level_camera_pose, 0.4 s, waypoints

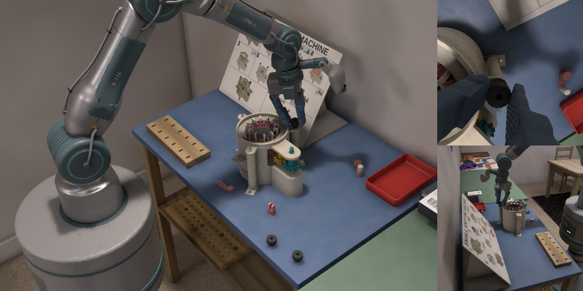R 142 998 1308, 17 98 -4, 96 -18 -22, 24. Base. Camera 1160, -5 63 77, 100 8 0
R535749577517598496596482478024 B500500500

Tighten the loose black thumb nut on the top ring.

R535749576513598487570481431014
